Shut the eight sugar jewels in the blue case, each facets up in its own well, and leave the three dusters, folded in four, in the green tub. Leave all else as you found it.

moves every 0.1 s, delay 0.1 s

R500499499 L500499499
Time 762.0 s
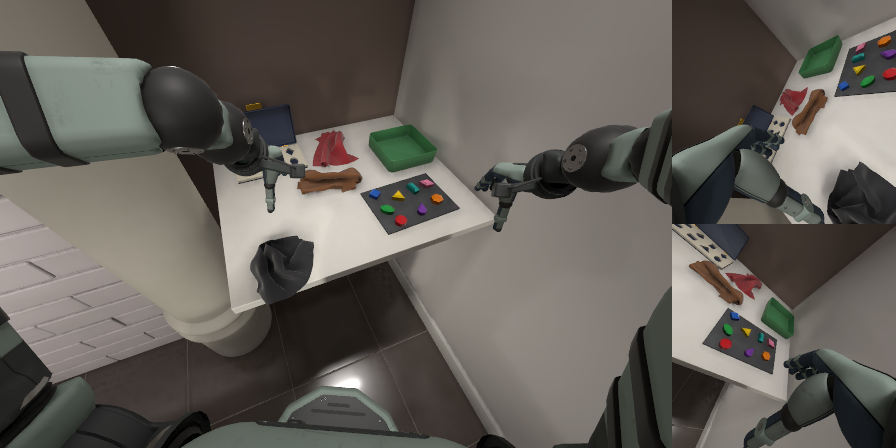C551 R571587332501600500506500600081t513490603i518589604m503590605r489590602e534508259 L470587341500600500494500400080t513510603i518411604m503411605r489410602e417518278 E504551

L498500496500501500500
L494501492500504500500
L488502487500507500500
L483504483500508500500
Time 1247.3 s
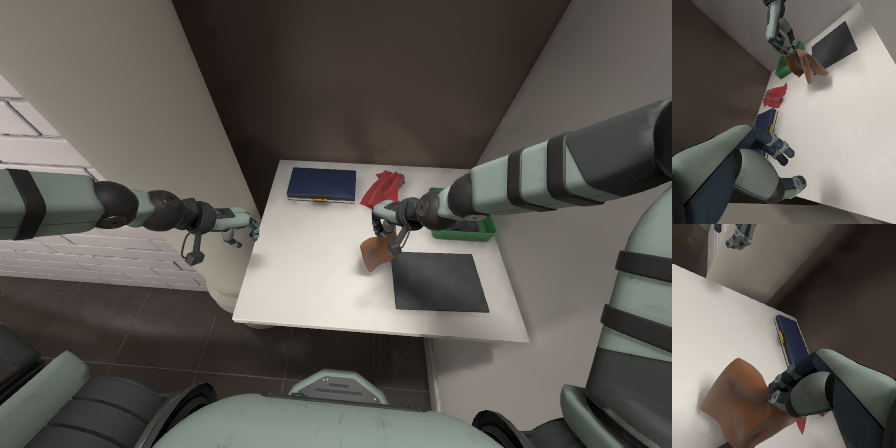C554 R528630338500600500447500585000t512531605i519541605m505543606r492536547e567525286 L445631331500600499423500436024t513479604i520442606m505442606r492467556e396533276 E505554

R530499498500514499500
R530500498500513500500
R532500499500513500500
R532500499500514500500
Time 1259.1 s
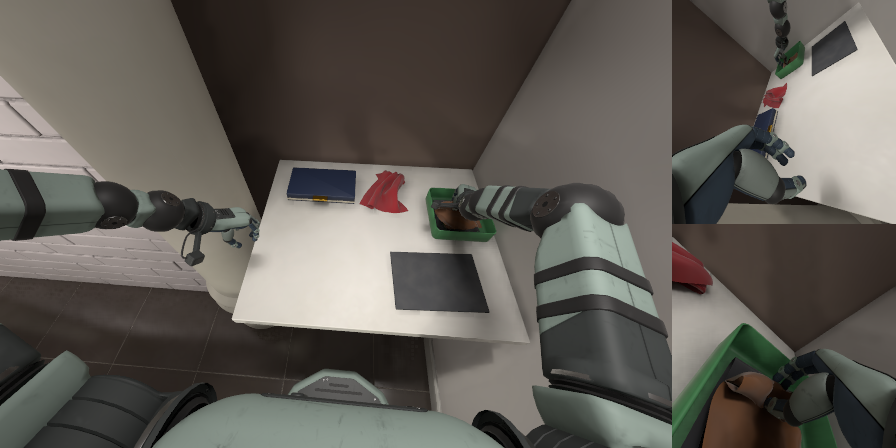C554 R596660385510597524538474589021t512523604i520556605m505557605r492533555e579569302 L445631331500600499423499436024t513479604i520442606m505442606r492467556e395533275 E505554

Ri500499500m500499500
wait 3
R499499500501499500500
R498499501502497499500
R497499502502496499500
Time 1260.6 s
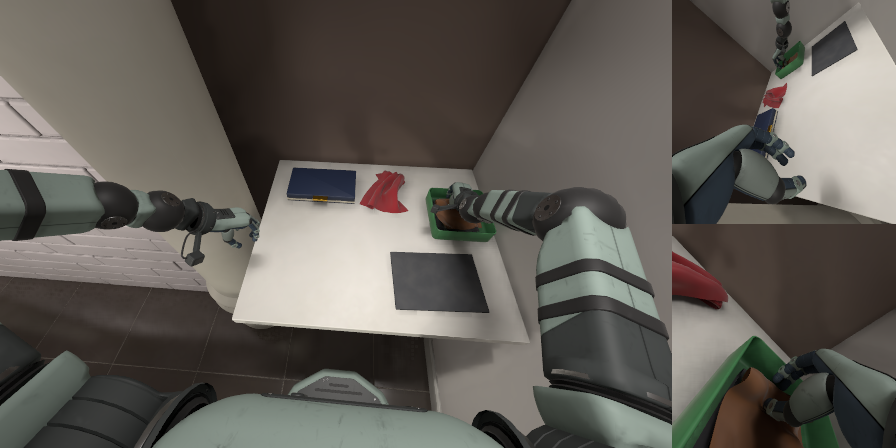C554 R593660388508595531524468592020t512523604i520556605m506556605r492534555e580571301 L445631331500600499423499436024t513479604i520442606m505442606r492467556e395533275 E505554

R495498501501495499500e501503499
R494498500502495499500e500503500
R495497500501496500500e500503501
R498495501500497501500e500501500
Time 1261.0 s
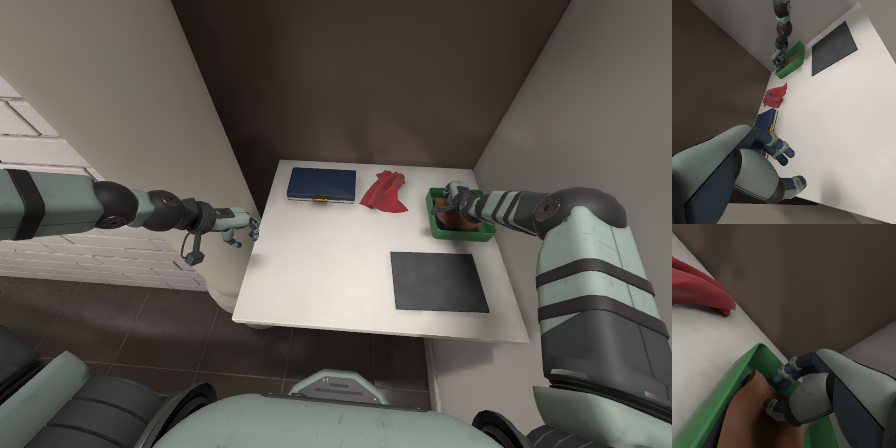C554 R590659389507594533517466592020t512523604i520556605m506556605r492534555e580571301 L445631331500600499423500436024t513479604i520442606m505442606r492467556e395533275 E505554

R500495501499498501500
R500495502499498500500
R500494502500498500500
R500494502499498500500
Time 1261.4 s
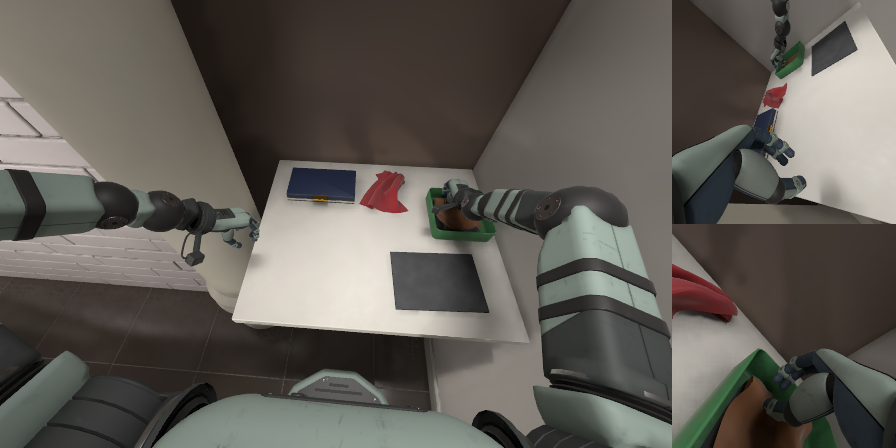C554 R589657390505594533514467593020t512523604i520556605m506556605r492534555e580570301 L445631331500600499423499436024t513479604i520442606m505442606r492467556e395533275 E505554

R501494502499498500500
R500494502499498500500
R500494501499498500500
R500494501499498500500
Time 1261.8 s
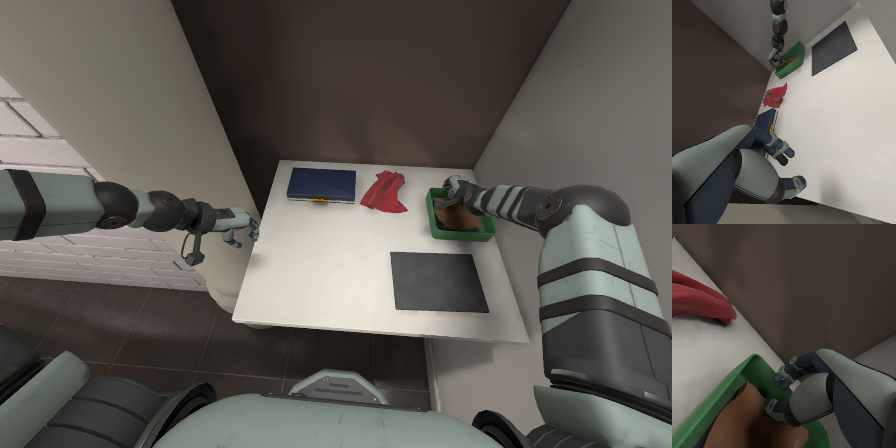C554 R589655391504595531511468594020t512523604i520556605m506556605r492534555e580569301 L445631331500600499423499436024t513479604i520442606m505442606r492467556e395533275 E505554

R501494500
R502494499499500501500
R502495497498500501500
R503494497498500500500
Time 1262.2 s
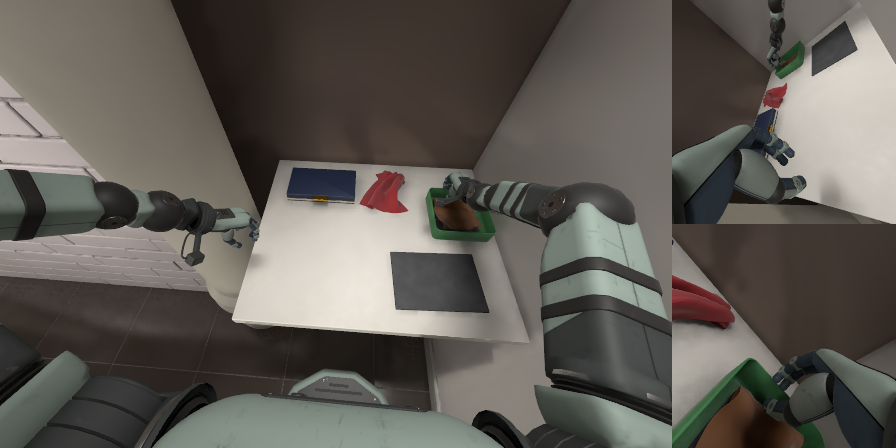C554 R590653392503595530509470595020t512523604i520556605m506556605r492534555e580568301 L445631331500600499423499436024t513479604i520442606m505442606r492467556e395533275 E505554

R503494497498500500500
R503494497498500500500
R502494497498500500500
R502494497498500500500
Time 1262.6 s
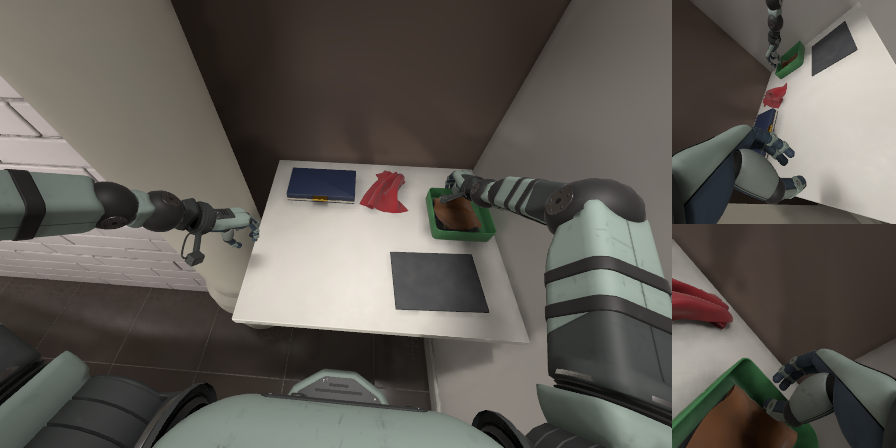C554 R591651391503596527509473596020t512523604i520556605m506556605r492534555e581566300 L445631331500600499423499436024t513479604i520442606m505442606r492467556e395533275 E505554

R503495497498500500500
R503495497498500500500
R503494497498500500500
R502494497
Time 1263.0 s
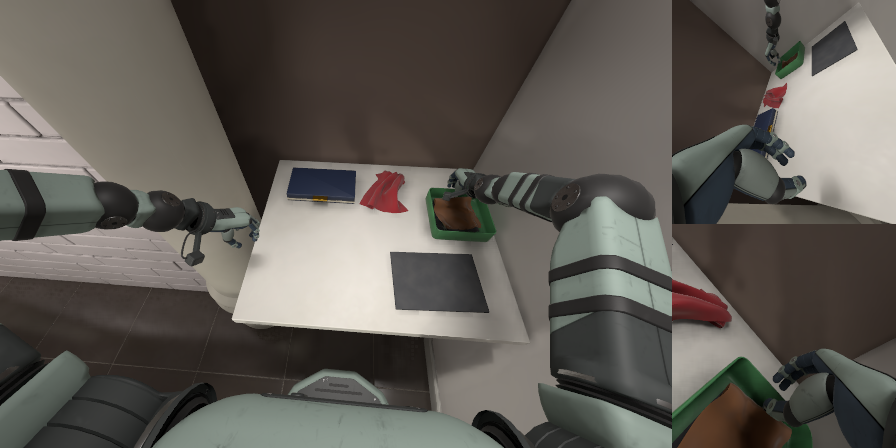C554 R592649390503597524509476597020t512523604i520556605m506556605r492534555e581564300 L445631331500600499423499436024t513479604i520442606m505442606r492467556e395533275 E505554

R502494497498500501500
R502494497
R502496498499500500500
hold
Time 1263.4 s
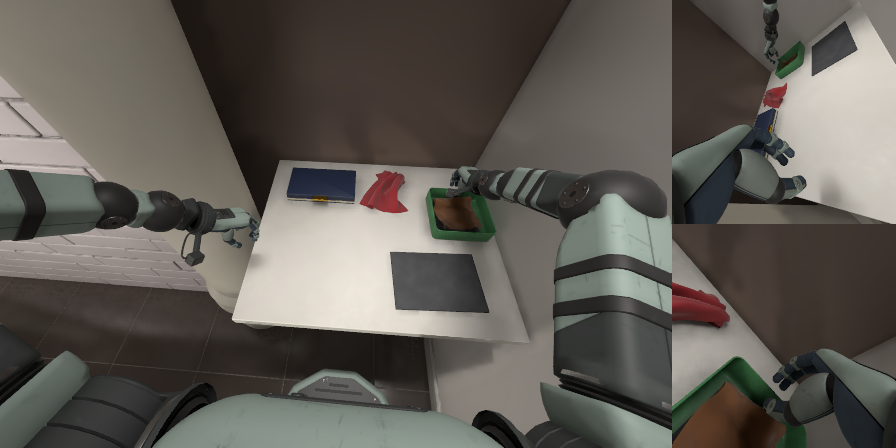C554 R593646389502598521510479597020t512523604i520556605m506556605r492534555e582561299 L445631331500600499423499436024t513479604i520442606m505442606r492467556e395533275 E505554

hold
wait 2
R499499499
hold
hold
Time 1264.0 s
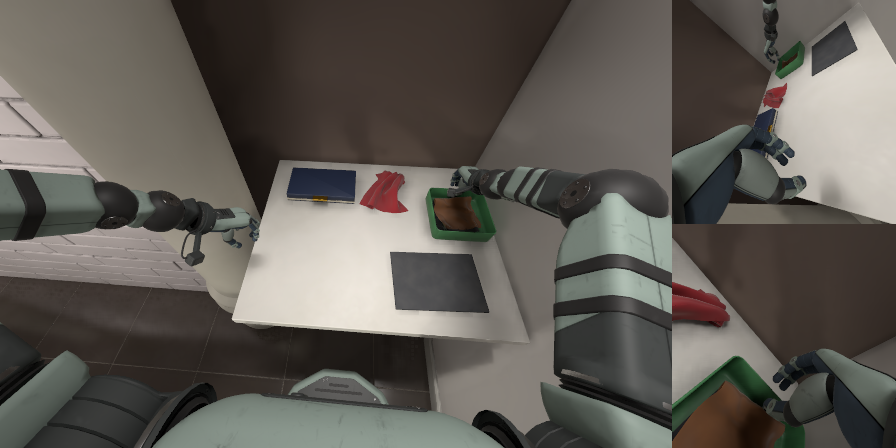C554 R593646389502598521509479597020t512523604i520556605m506556605r492534555e582561299 L445631331500600499423499436024t513479604i520442606m505442606r492467556e395533275 E505554

hold
R496499498499499500500t500499500i500501500m500501500 L503500501
R492499497499498500500 L506501503
R488498497498497500500 L509501506501499500500
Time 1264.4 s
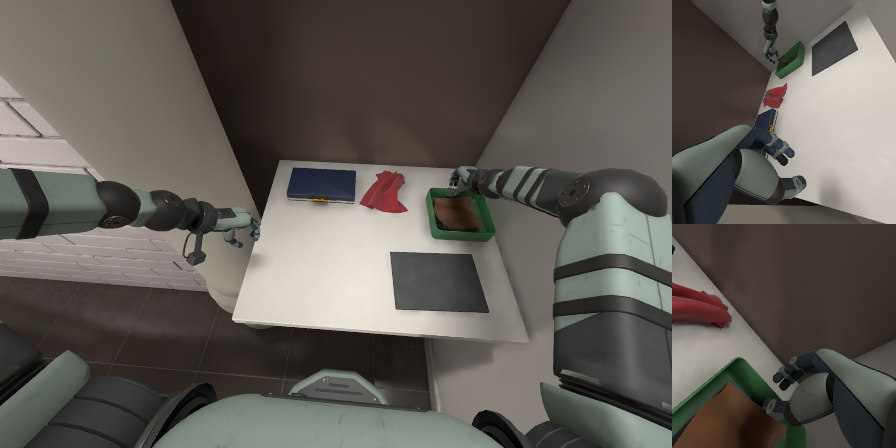C554 R591646389502598520508480598021t512523604i520556605m506556605r492534555e581561300 L446631332500600499423499436024t513479604i520442606m505442606r492467556e396533276 E505554

R485498497497496500500 L511502508
R480497497496495500500 L514503511500498500500
R477497497496494500500 L516503513
R477498497496494500500 L517503513500499500500
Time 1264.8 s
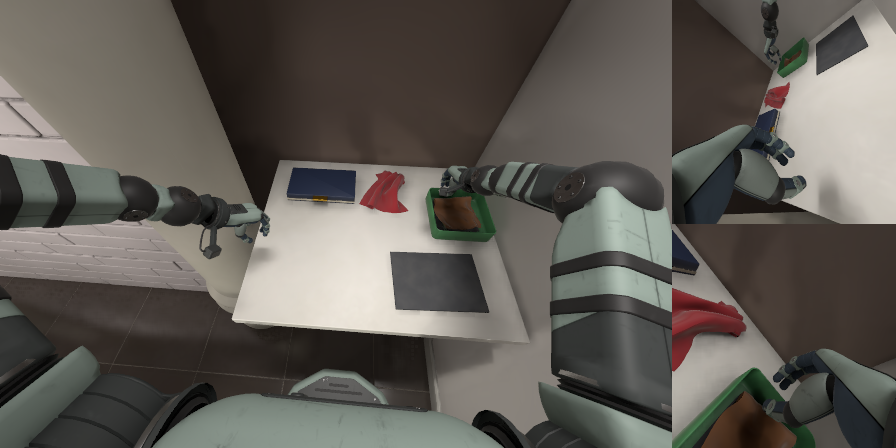C554 R584646388501599515502485599022t512522604i520556605m506557605r492534555e579559300 L451633336500600500424499435024t513479604i520442606m505442606r492467556e400533281 E505554

R477500496496494500500 L518503513501498499500
R480502496496494500500 L518504513
R481504498496493500500 L517504513500498500500
R483506498496493500500 L517503513
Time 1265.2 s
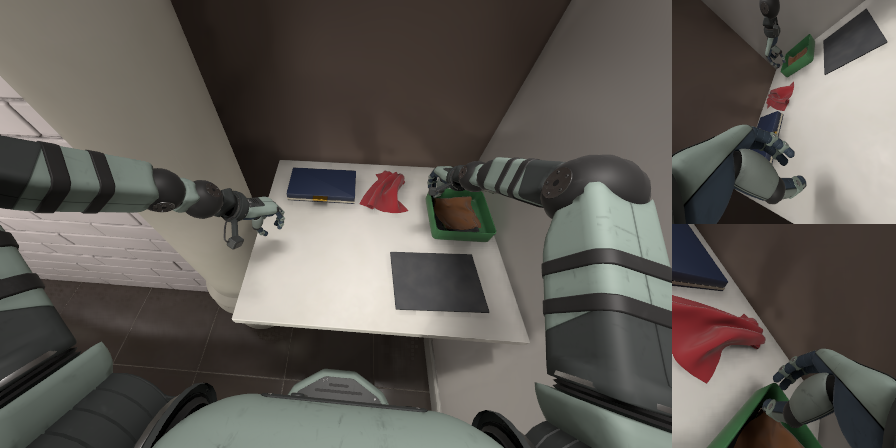C554 R574646387500600509493491599022t512522604i520556605m506557605r492534555e575558301 L459635342500600500426500433024t513479604i520442606m505442606r492467556e406535289 E505554

R484507498496493500500 L518503513501498500500
R485507499497493500500 L518504513
R485507499497494500500 L518504513500499500500
R487506498497494499500 L515503511500499500500
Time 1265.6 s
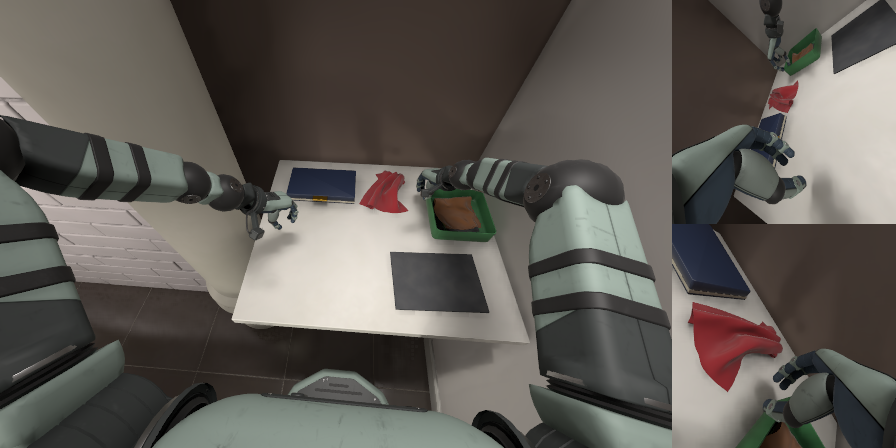C554 R567650387499600503482497598022t512522604i520556605m506557605r492534555e571561303 L467637349500600500428500431024t513479604i520442606m505442606r492467556e413536295 E505554

R489504498498495499500 L512502509
R492503498498497500500 L509501506501499500500
R494502498498498500500 L507500504
L504500502500499500500
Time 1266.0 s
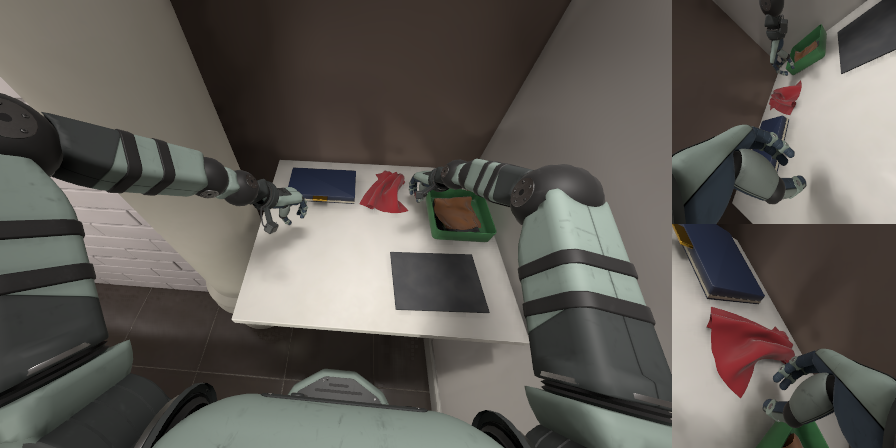C554 R563652387500600499476501597022t512522604i520556605m506557605r492534555e569563304 L472638353500600501429500430024t513479604i520442606m505442606r492467556e419538299 E505554

R499500499500499500500
hold
R500499498
hold
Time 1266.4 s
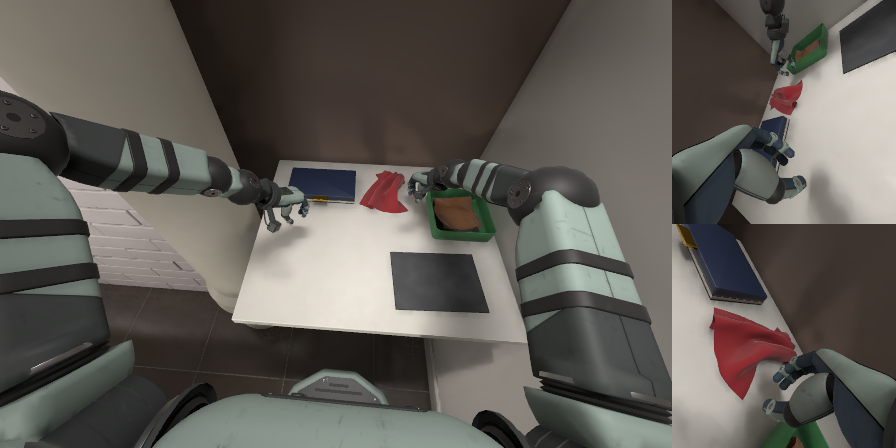C554 R562652387500600499475501597022t512522604i520556605m506557605r492534555e568564304 L472638353500600500429500430024t513479604i520442606m505442606r492467556e420538300 E505554

hold
L499499499
L498499499
hold
hold
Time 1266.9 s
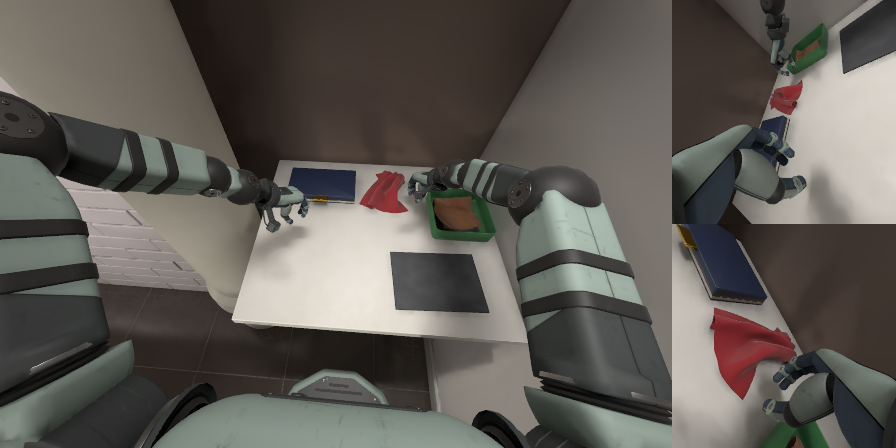C554 R562652387500600499475501597022t512522604i520556605m506557605r492534555e568564304 L472638353500600500429500430024t513479604i520442606m505442606r492467556e420538300 E505554

hold
R497501499500499500500
R494503499500497500500
R493505500501496500500
R494505500501496500500
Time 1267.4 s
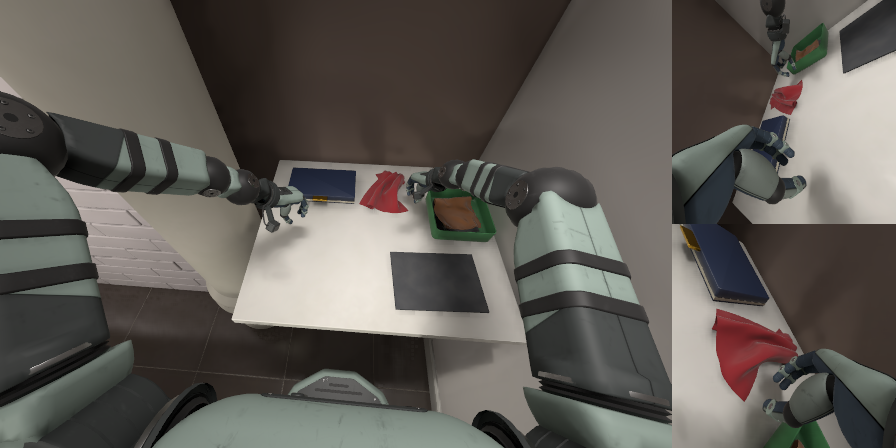C554 R561653387500600499473501596022t512522604i520556605m506557605r492534555e568565304 L472638353500600500429500430024t513479604i520442606m505442606r492467556e420538300 E505554

R494504499500496500500
R493504499500496500500
R493504500500496500500
R493504499500496500500
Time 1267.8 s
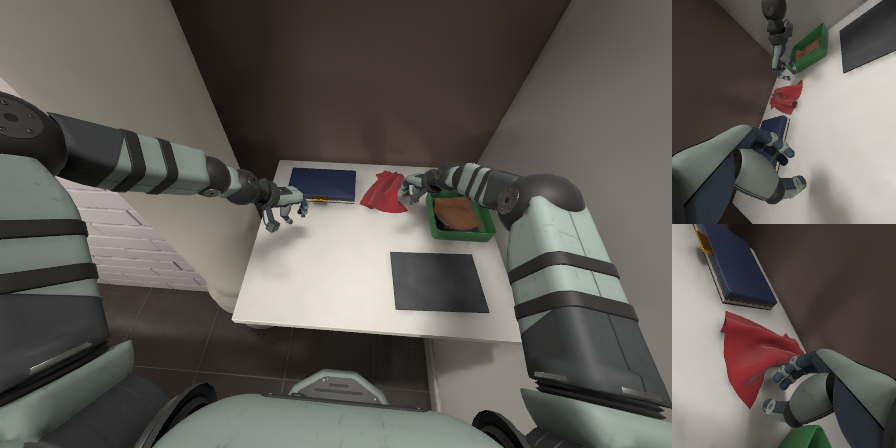C554 R558656387500600499467501594022t512522604i520556605m506557605r492534555e567569305 L472638353500600500429500430024t513479604i520442606m505442606r492467556e420538300 E505554

R493504499500496500500
R493504500500496500500
R494505499500496500500
R496505499501497500500
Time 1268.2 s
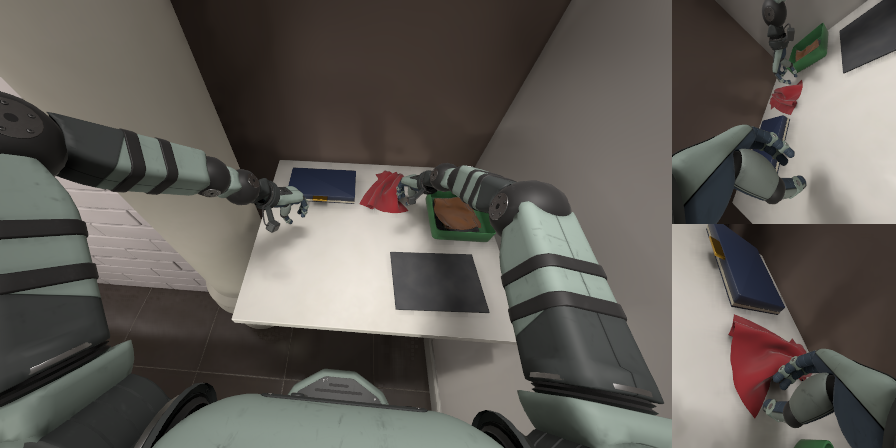C554 R555658388501600499461501592022t512522604i520556605m506557605r492534555e566572305 L472638353500600500429500430024t513479604i520442606m505442606r492467556e420538300 E505554

R498506499
R499507498
R500507498
R500507498
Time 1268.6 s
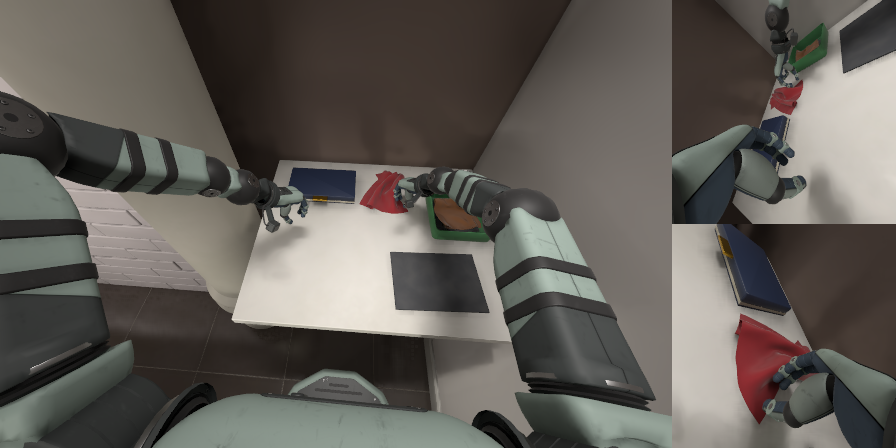C554 R554661388501600500458501591022t512522604i520556605m506557605r492534555e565576305 L472638353500600500429500430024t513479604i520442606m505442606r492467556e420538300 E505554

R500507498
R500507498
hold
R500500498
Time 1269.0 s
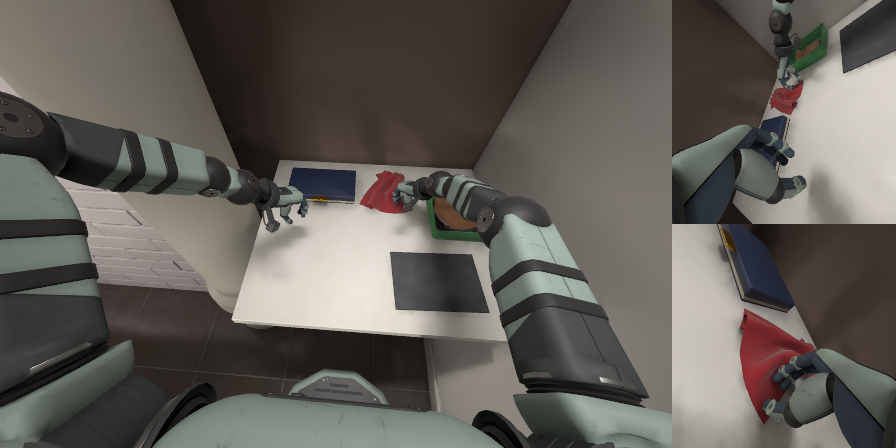C554 R554665388501600500458501591022t512522604i520556605m506557605r492534555e565580305 L472638353500600500429500430024t513479604i520442606m505442606r492467556e420538300 E505554

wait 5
Rm499500500
hold
hold
R500500497
R500501497
R501502498
hold
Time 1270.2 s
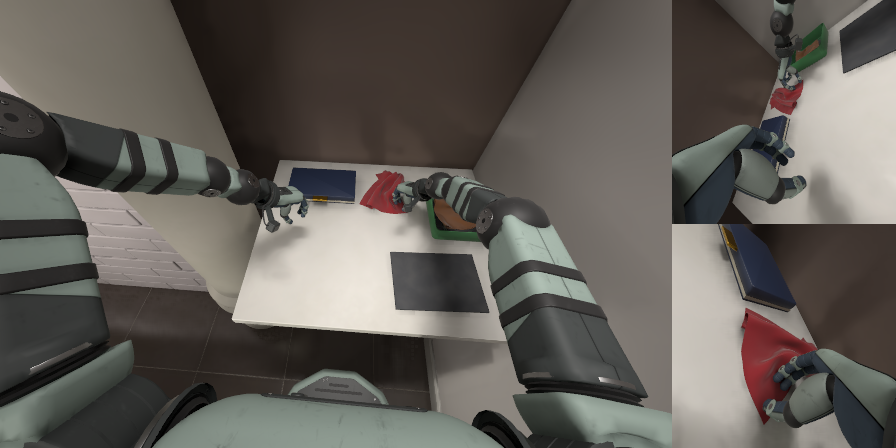C554 R554665388501600500458500591022t512522604i520556605m505557605r492534555e565580305 L472638353500600500429500430024t513479604i520442606m505442606r492467556e420538300 E505554

Ri499500500m501500500
Rm501500501
R500503497
hold
hold
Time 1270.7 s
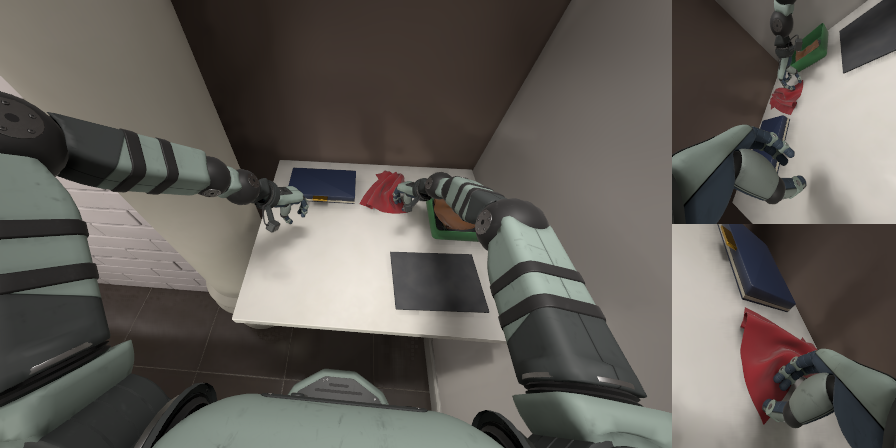C554 R554665389501600500459500591021t513522604i519556605m506556605r492534555e565581305 L472638354500600500429500430024t513479604i520442606m505442606r492467556e420539300 E505554

hold
Rt500503500i501498500m500497500
Rt500504500i501496500m500495500
Rt500504500i500496500m500495500
Rt500504500i500496500m500495500
Rt500504500i500496500m500495500
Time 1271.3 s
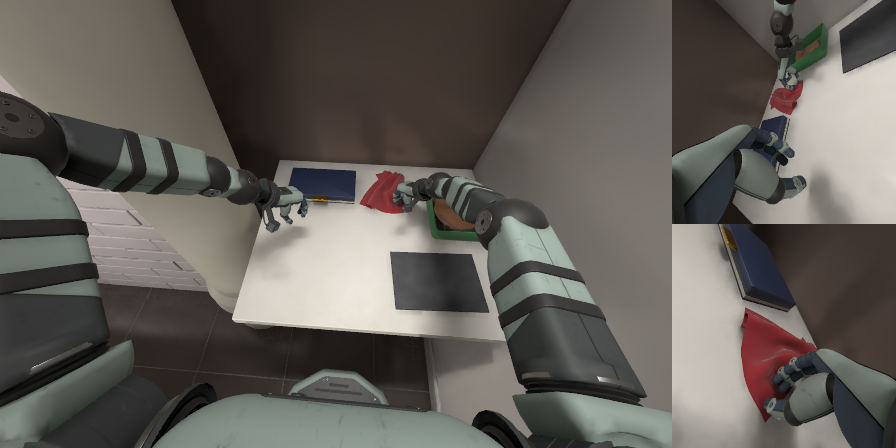C554 R554665389501600500459500591015t512525604i520553605m506551605r492534555e565581305 L472638354500600500429500430024t513479604i520442606m505442606r492467556e420539300 E505554

Rt500504500i500496500m500495500
Rt500504500i500495500m500495500
Rt500504500i500495500m500495500
R500502497t500504500i500495500m500495500
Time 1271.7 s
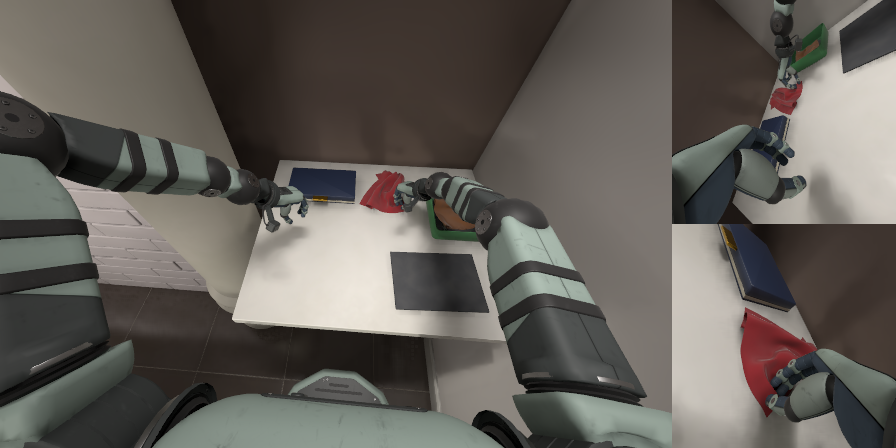C554 R554665389501600500459500591005t512529604i520548605m506546605r492534555e565581305 L472638354500600500429500430024t513479604i520442606m505442606r492467556e420539300 E505554

Rt500504500i500495500m500495500
R501503497t500505500i500495499m500495500
Rt500501500i500494499m500499500
Rt500509497i498496498m499495497
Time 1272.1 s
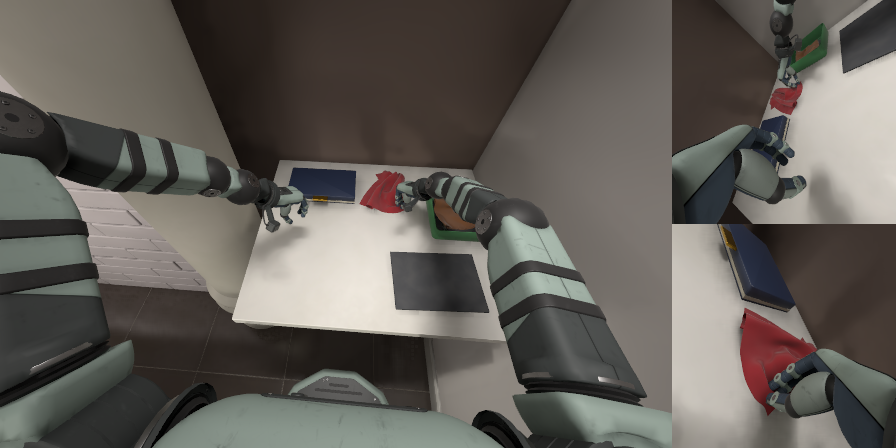C554 R554665389501600500458500591000t513530605i520543606m506542606r492534555e565581305 L472638354500600500429500430024t513479604i520442606m505442606r492467556e420538300 E505554

Rt502522491i496491496m498489494r500500498
R500503497t504532484i495486494m497484491
Rt504533482i495485493m497484490r500500498
Ri496485492r500500498
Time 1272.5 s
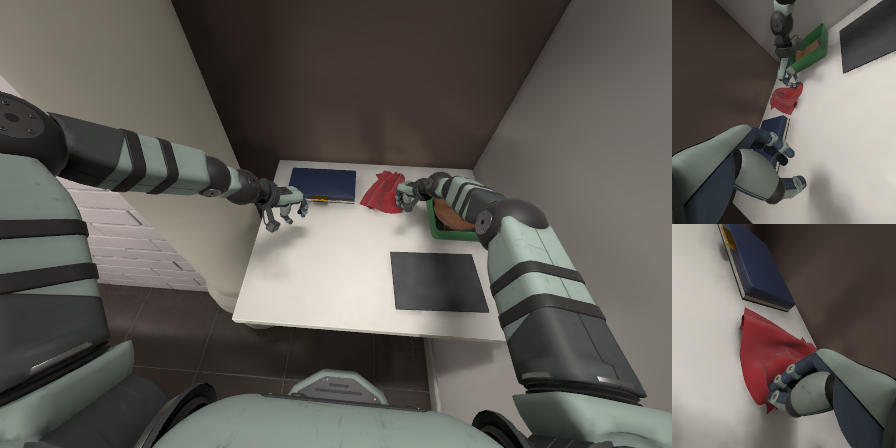C554 R554665389501600500459500591000t513532605i519540605m505540605r492534554e565581305 L472638354500600500429500430024t513479604i520442606m505442606r492467556e420538300 E505554

Rr500500498
Rm497485490r500500498
Rr500500498
Rr500500498
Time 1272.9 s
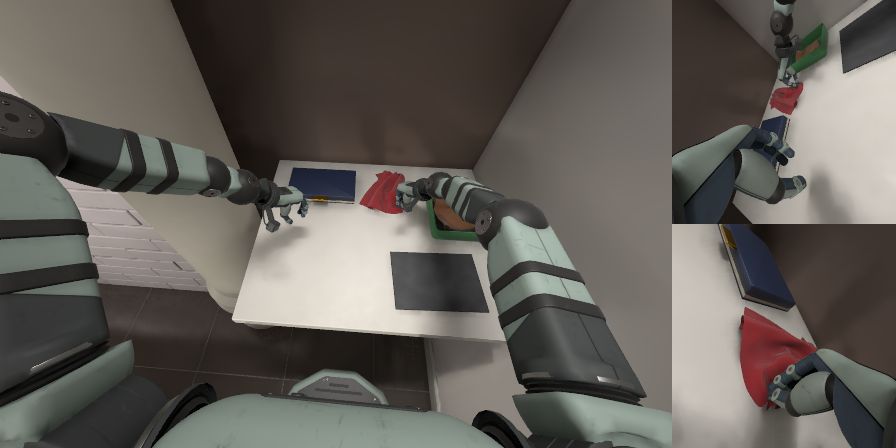C554 R554665389501600500459500591000t514534604i520540605m505537604r492534550e565581305 L472638354500600500429500430024t513479604i520442606m505442606r492467556e420539300 E505554

Rr500500498
Rr500501498
hold
Rr500501499
R500498497r500501499
R499496495
R499494493500500501500
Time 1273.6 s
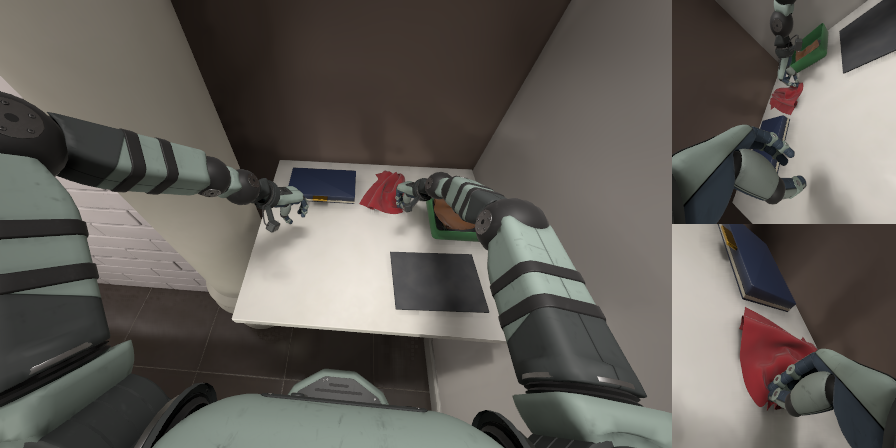C554 R554665388501600500459501591000t514535604i520540605m505537604r492536548e565580305 L472638354500600500429500430024t513479604i520442606m505442606r492467556e420538300 E505554

R499492493
R499491494
R499491495
R499493496
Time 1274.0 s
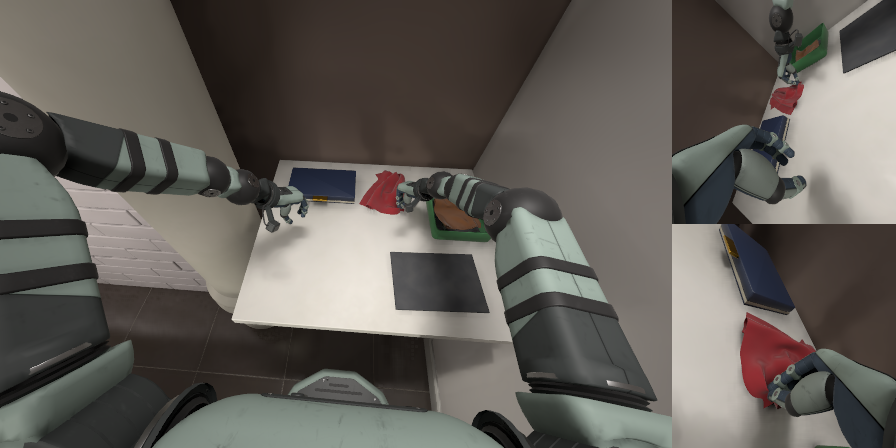C554 R553662386500600500458500591000t514535604i520540605m505537604r492536547e566575305 L472638353500600500429500430024t513479604i520442606m505442606r492467556e420538300 E505554

hold
R500498498
hold
hold
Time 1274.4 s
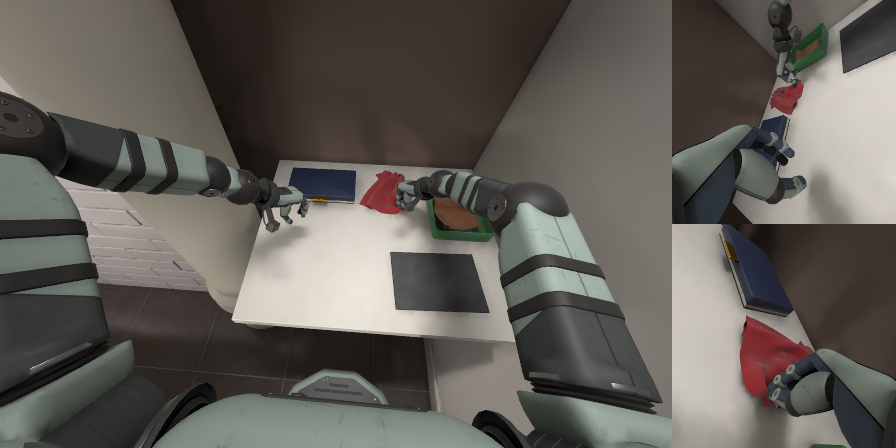C554 R553661385500600500459500591000t514535604i520540605m505537604r492536547e566572305 L472638353500600500429500430024t513479604i520442606m505442606r492467556e420538300 E505554

R499499494
R497498490500501500500
R495496485500503500500
R494496481500503500500
